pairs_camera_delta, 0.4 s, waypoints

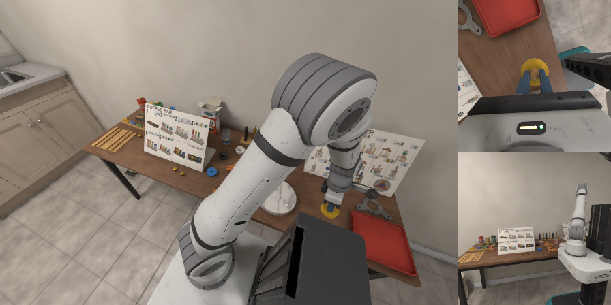R 393 207 628, 19 77 61, -62 58 -53, 20. Base. Head -66 47. Camera 757, 0 -68 -73

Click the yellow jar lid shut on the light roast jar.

position x=-1 y=-1 z=+0 rotation rx=+0.0 ry=+0.1 rz=-0.1 grip=-20 | base forward=+72 left=+0 turn_left=+0.0 | head pan=+0.1 tilt=+0.0
